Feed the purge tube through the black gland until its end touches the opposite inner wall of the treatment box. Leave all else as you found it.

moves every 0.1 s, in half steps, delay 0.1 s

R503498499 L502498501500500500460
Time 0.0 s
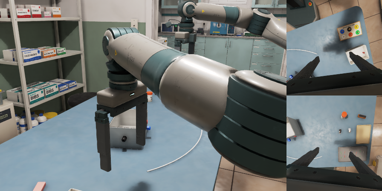C518 R548561538500600500555500584128e633505547 L491581386500600500445500416128e537526315

L478492519502504511460
L442486548506508530460
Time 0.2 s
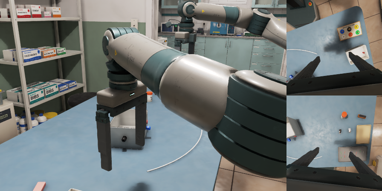C518 R548561538500600500555500584128e632505547 L490581386500600500445500416107e537526315

L391462596514518559460e483482541
L350430645521528585460e477478557
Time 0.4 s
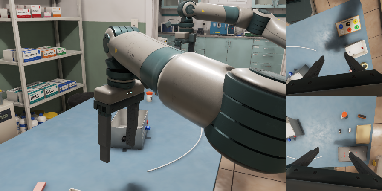C518 R548561538500600500555500584128e632505546 L484580390490599502443496418070e536526317

L340386689524542602471e475476567
L358352716524554609500e474476576
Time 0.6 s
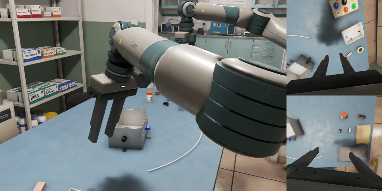C518 R548561538500600500555500584128e632505546 L469574403464593510438485423031e534524321

L404324736524566609500e477478576
L456306749522574608500e478486574
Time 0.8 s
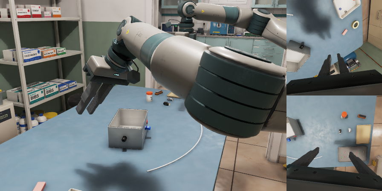C518 R548561538500600500555500584128e632505546 L456561422439576523434468432026e532521328

L518302756519582606500e479492572
L579310758514588603500e480496578
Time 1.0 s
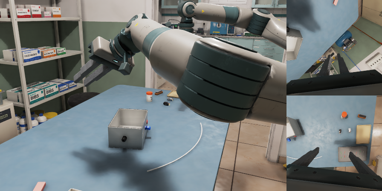C518 R548561538500600500555500584128e632505546 L452544444426553542433449446026e530519334

L640330753508596601500e482498579
L694358740501600597500e484498578
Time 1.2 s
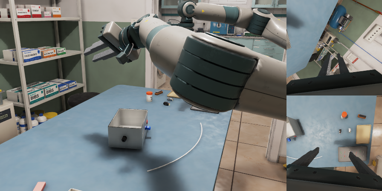C518 R548561538500600500555500584128e632505546 L459528467428529563439431461026e528518341

L740398713495604595500e489490579
L775440686489606593500
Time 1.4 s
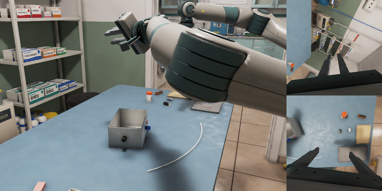C518 R548561538500600500555500584128e632505546 L476516489445511582452414479026e527517348

L796492647482606593500
L806538613476606592500
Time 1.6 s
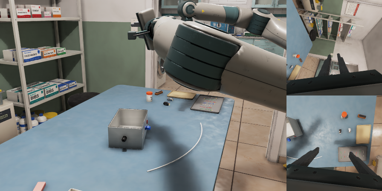C518 R548561538500600500555500584128e632505546 L499512506471503596475403496026e527514354

L796588567468606589500
L777630526461604589500
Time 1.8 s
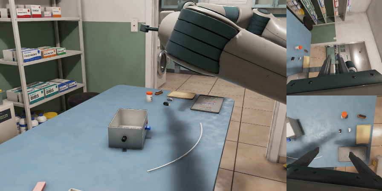C518 R548561538500600500555500584128e632505546 L526516516501508600503400508026e528509361

L737668486454600592500
L695698451448596593500
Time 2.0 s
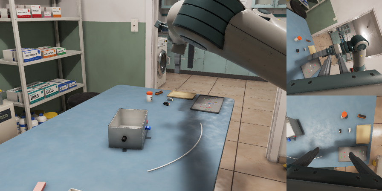C518 R548561538500600500555500584128e632505546 L550528519527524593533407514026e532499369

L637718423443590594500
L584730402439584596500
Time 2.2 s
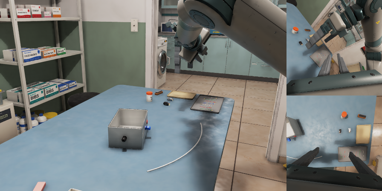C518 R548561538500600500555500584128e632505546 L567546515541547578562423514026e538490378

L526722395442574596500
L483702395443566594500e602446632
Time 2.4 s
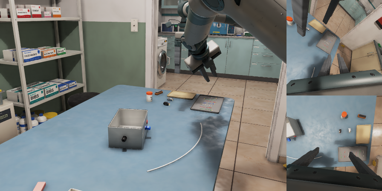C518 R548561538500600500555500584128e632505546 L573566506541572556584447508026e546482389

L451664408448552586500e588470618
L436626427458542575500e572488602
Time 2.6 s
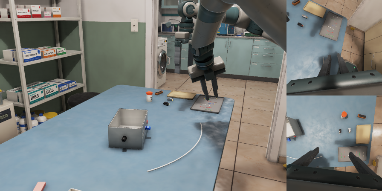C518 R548561539500600500555500584128e632505546 L572584497527589536596472497026e554477400

L445590452471528555500e543506576
L469566475e510522550
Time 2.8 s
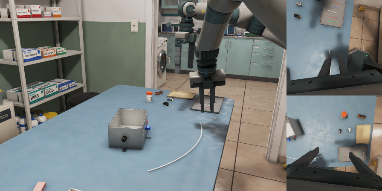C518 R548561539500600500555500584128e632505546 L566595491511597522599492487026e561475409

L488546490e487530527
L498532496e480528516
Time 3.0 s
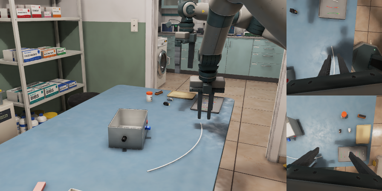C518 R548561539500600500555500584128e632505546 L564601489504598517599499483026e563476414

L502520497e485520509
Le489514505
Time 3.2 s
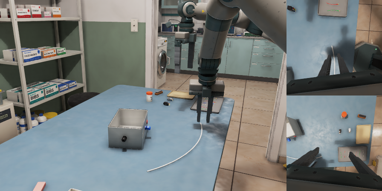C518 R548561539500600500555500584128e632505546 L563604489503598517599500483026e561478415

hold
hold
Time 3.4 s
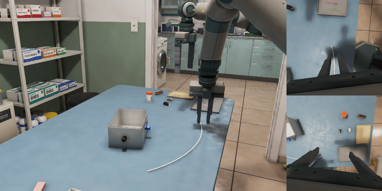C518 R548561539500600500555500584128e632505546 L563604489503598517599500483026e560479415

L499498497
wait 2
L501496496
hold
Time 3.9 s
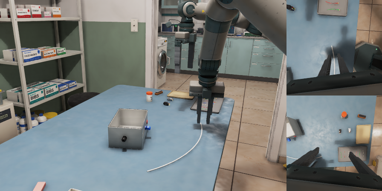C518 R548561539500600500555500584128e632505546 L563604489503598517599500483026e560479415

hold
hold
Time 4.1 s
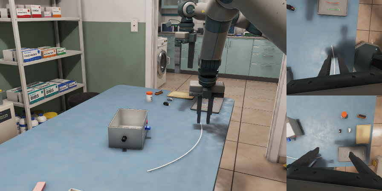C518 R548561539500600500555500584128e632505546 L563604489503598517599500483026e560479415

L498514499e483520508
L494528501e472534510
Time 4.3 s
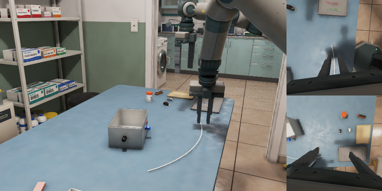C518 R548561539500600500555500584128e632505546 L563604489503598517599500483026e560479415

L496534499e469538511
L497530501e476534508
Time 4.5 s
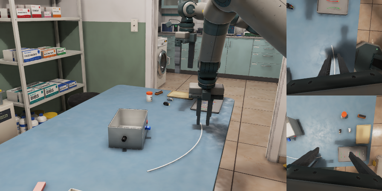C518 R548561539500600500555500584128e632505546 L563607489503598517599500483026e558481416

L501520498e480528506
L501514498e481524504
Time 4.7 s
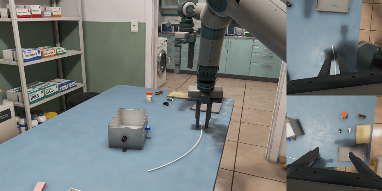C518 R548561539500600500555500584128e632505546 L562610489503598517599500483026e556484416

Le484518502
L501504498
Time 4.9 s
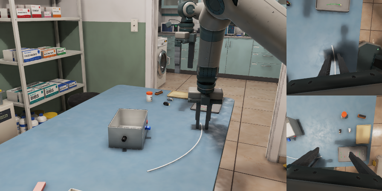C518 R548561539500600500555500584128e632505546 L562611489503598517599500483026e555485416

hold
hold
L501504498500500500474
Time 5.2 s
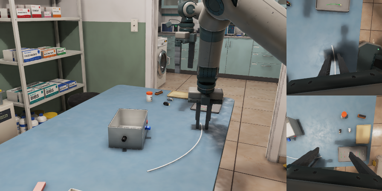C518 R548561539500600500555500584128e632505546 L562611489503598517599500483026e554486416

hold
hold
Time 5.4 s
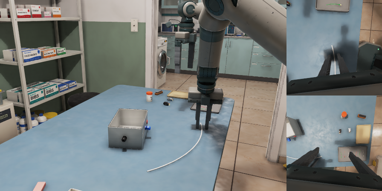C518 R548561539500600500555500584128e632505546 L562611489503598517599500483019e554486416

hold
L499500497
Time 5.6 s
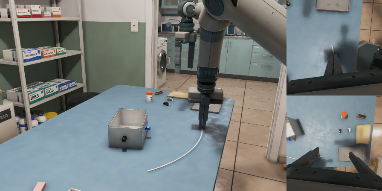C518 R548561538500600500555500584128e632505546 L563611489503598517599500483002e554486416

L494488491500498500500e483506482
L484472480500494500500e470506459
L468462457502482501500e459502432
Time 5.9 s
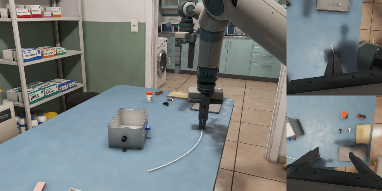C518 R548561539500600500555500584128e632506546 L562611489503599517599500484002e554486415

L455464437502470501500e453502414
L448474425500462500500e451506410
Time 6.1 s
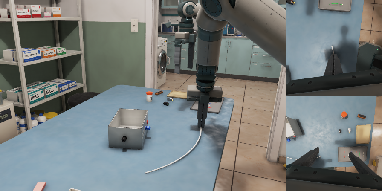C518 R548561539500600500555500584128e632506546 L560608486502598517599500487002e551486410

L448486425500460500500e452516416
L449492428498458499500e453522419
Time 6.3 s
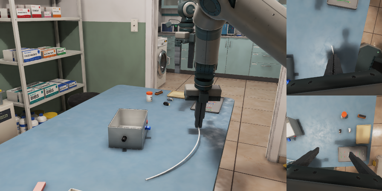C518 R548561538500600500555500584128e632505546 L555605480500598518600500499002e547485401

L450494431500458500500e456530418
L449492433500458500500e456534418
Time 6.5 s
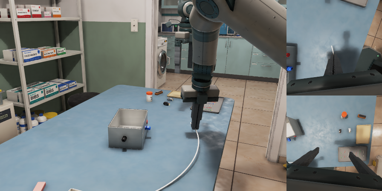C518 R548561538500600500555500584128e632505546 L551604473498598518599500512002e543487393

L448492430500458500500e456542414
L440492424500460500500e451558400
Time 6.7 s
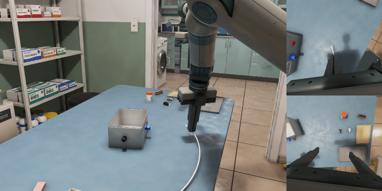C518 R548561539500600500555500584128e632505546 L546604467496598518597500525002e540489385

L433494420499464502500e448574389
L425494415499472502500e452586380
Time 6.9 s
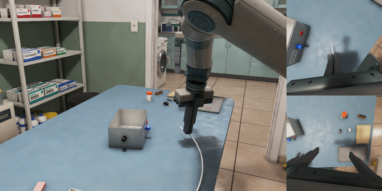C518 R548561538500600500555500584128e632505546 L541603461494598517593500537002e536493376

L420492411499478502500e462584379
L418490410500484500500e477574382
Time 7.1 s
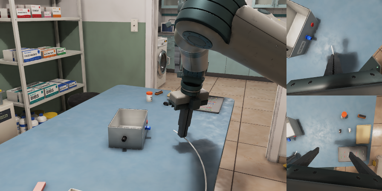C518 R548561538500600500555500584128e632505546 L535603453492598516589500546002e532500365

L418490410500486500500
L418492410497488501500
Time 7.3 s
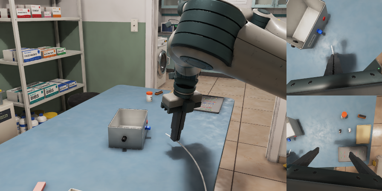C518 R548561538500600500555500584128e632505546 L527602445491598516586500550002e529507354

L419492416497492501500
L421494431499506502500
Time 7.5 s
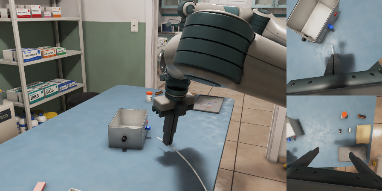C518 R548561538500600500555500584128e632505546 L520601437491598516584499554002e530511344

L426496449499522502500
L434496466499534502500e500522474
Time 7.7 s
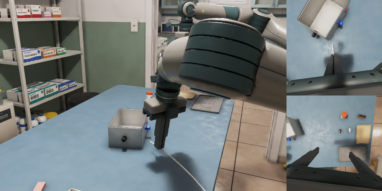C518 R548561538500600500555500584128e632505546 L513601430491598515584499554002e531514337

L442496479499540502500e497516493
L448496488500542500500
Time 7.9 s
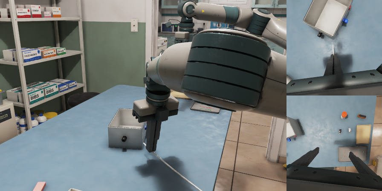C518 R548561538500600500555500584128e632505546 L506601426492598516589500545002e531516334

L451496491500542500500
L449496498502542501500
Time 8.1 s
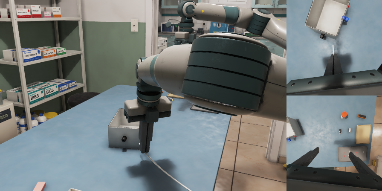C518 R548561538500600500555500584128e632505546 L501601424495598516594500533002e531518333

L448496502501542503500
L446498505501542503500
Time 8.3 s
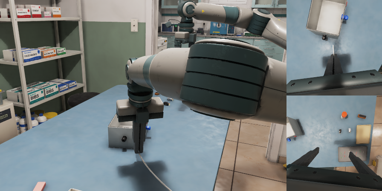C518 R548561538500600500555500584128e632505546 L497600424497598517598499521002e530519334

L447498508499542502500
L453498505500536500500
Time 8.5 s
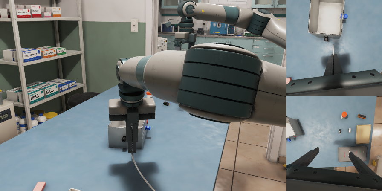C518 R548561538500600500555500584128e632505546 L492600424499598518600500508002e529521336

L462498506500530500500
L473498504501522503500
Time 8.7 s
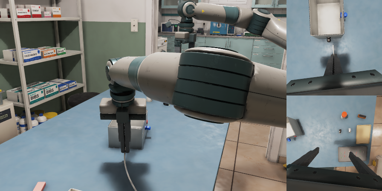C518 R548561538500600500555500584128e632505546 L487600425501598518600499495002e528522339

L482498502501516503500
L492496502
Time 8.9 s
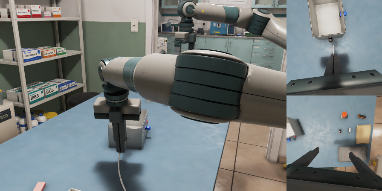C518 R548561538500600500555500584128e632505546 L484601425503598518599499488002e527523341

L497496501
hold
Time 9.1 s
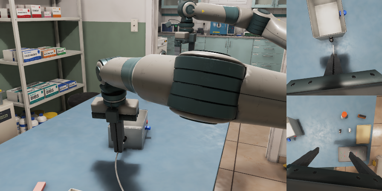C518 R548561538500600500555500584128e632505546 L482601425503598518599500484002e527524341

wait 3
L504496501
L506496502
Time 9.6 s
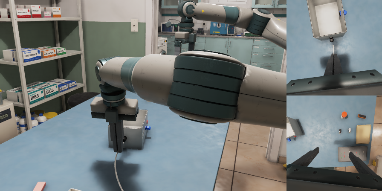C518 R548561538500600500555500584128e632505546 L482600425503598518599500484002e526524341

hold
hold
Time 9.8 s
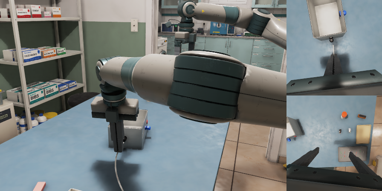C518 R548561538500600500555500584128e632505546 L483600425503598518599500484002e527524341

hold
L506498506500484500500e500490512
L510498511500472500500
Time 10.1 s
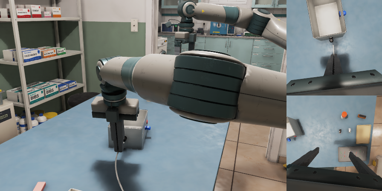C518 R548561538500600500555500584128e632505546 L483600425503598518599500484002e527524341

L510496514500474500500
L508496513500486500500
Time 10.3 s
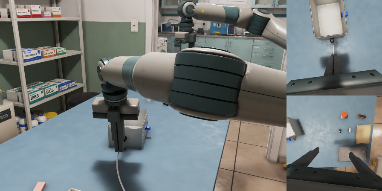C518 R548561538500600500555500584128e632505546 L483600426501598518600500492002e527522342

L505496515
L503498517
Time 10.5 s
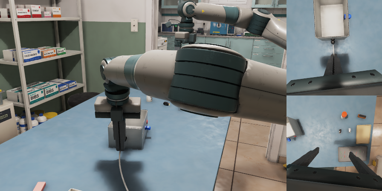C518 R548561538500600500555500584128e632505546 L484600427500598518600500498002e527522342

L503498524500502500500
L506498530500504500500
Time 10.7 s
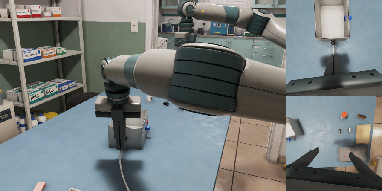C518 R548561538500600500555500584128e632505546 L484600429500598518600500498002e527521343

L506498538500506500500
L506498538500506500500
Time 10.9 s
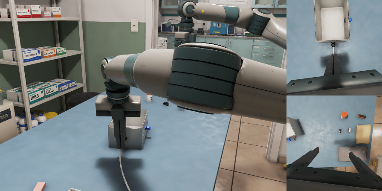C518 R548561538500600500555500584128e632505546 L484600431501598518600500497002e526521346

L505498525
L504498512
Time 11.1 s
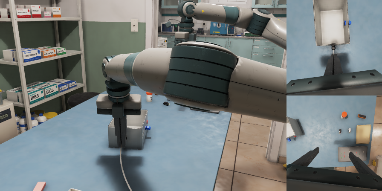C518 R548561538500600500555500584128e632505546 L484600435501598518600499495002e525521349

hold
hold
